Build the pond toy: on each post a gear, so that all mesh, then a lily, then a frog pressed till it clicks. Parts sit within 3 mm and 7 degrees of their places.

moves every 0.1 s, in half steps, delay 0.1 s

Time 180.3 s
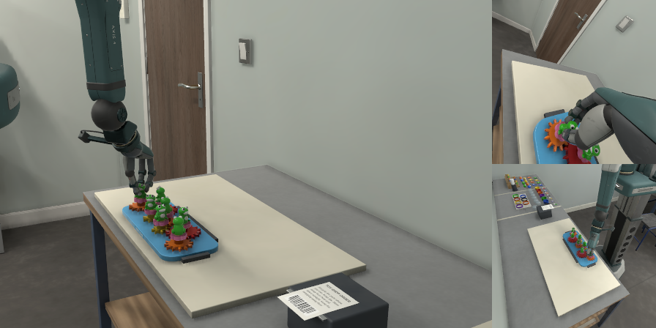C516 R435609570500600500544500590009t515532624i524555624m506559625e420469531

R500498498t501503499i500499499m500499499
R500500498t500499500i500502500m501502500
Rt500497500i500503500m500504500
R502496500t500495500i500505500m500505500
R502494500t500483500i500518500m500517500
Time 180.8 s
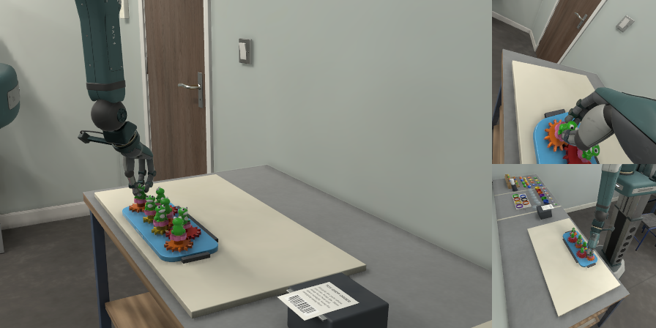C516 R434609570500600500544500590013t515530624i524557624m506561625e420469531

R500490500t500479499i500519501m500517500
R500478498t500487500i500516501
R500462498t500498500m500505500
R500444498
R498428496
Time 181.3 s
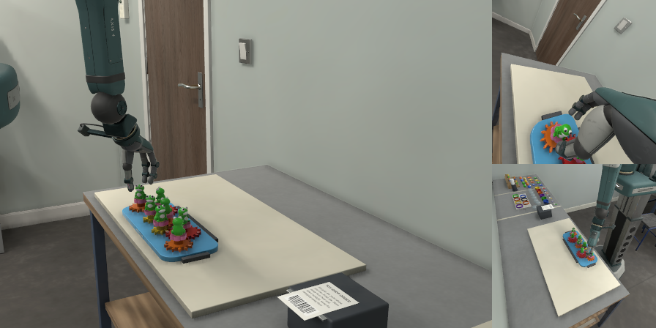C516 R435603570500600500544500590052t515512624i524578625m506579625e419464529

R493422488
R491426478
R487440469
R484454463
R487472471
